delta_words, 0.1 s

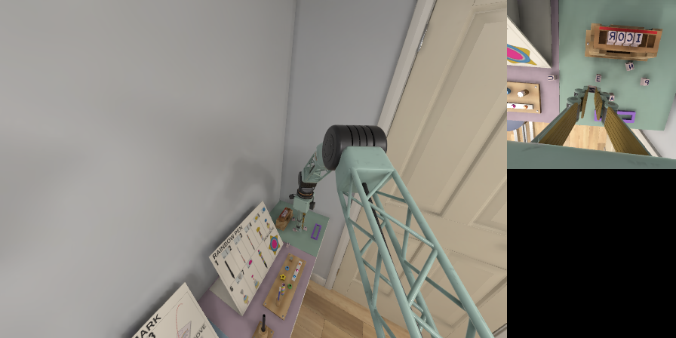R 289 794 779, 0 100 -1, 59 0 81, 17. Base. Camera 863, 0 45 89, 100 0 0

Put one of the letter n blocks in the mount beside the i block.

R left 9 up 33 away 30 tipnear 1 ccw 17 tipleft 1 close 17
